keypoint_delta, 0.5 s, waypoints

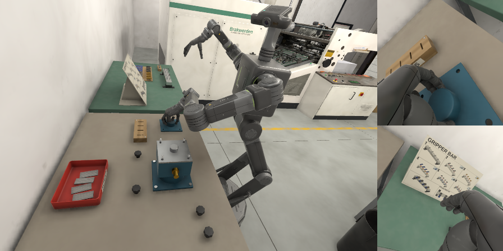R 71 276 1330, 0 100 0, -100 0 2, 96, tips 15 -12 123, 21 106 124, 4 106 125, -13 107 122, -28 104 102. L -32 615 965, 0 100 0, 98 0 19, 50, tips 15 -13 124, 24 -78 126, 7 -78 126, -10 -40 66, -21 -39 59. Base. Camera 641, 7 54 84, 99 -13 0

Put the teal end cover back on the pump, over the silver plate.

R500500500 L500494501483501496519501503t502478496i499512498m499510497r500500495l501499496 B500500500
